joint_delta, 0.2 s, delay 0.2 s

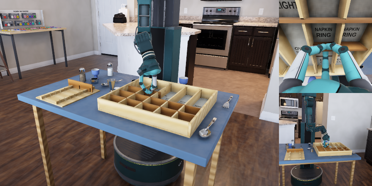R joints -35 -1 105 20 -73 149, 340 222 48, -4 -4 -100, -41 -91 5, 0, tips 0 -5 150, 5 3 151, -11 7 153. Torso joints 696. Base. Camera 1150 768 415, -75 -56 -36, -60 80 1

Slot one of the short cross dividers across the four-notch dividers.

R500500498500502499500t500493501i503502499m502499497
